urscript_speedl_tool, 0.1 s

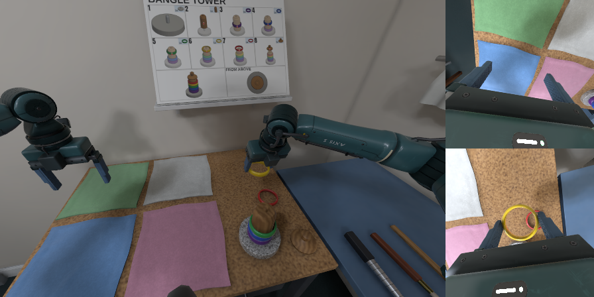R 118 362 418, -8 94 34, 98 0 21, 73. L -376 326 315, 0 100 0, 98 0 21, 110. Base. Head -12 35. Camera 1307, 0 57 82, 100 0 0

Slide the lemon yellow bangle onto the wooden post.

speedl(in_tool([-0.112, -0.061, -0.122, 0.00, 0.00, 0.00]), a=5) # right
rq_move(94) # right
speedl(in_tool([0.000, 0.000, 0.000, 0.00, 0.00, 0.00]), a=5) # left
rq_move(0) # left
set_base([0.000, 0.000, 0.00])
set_head([0.00, 0.00])
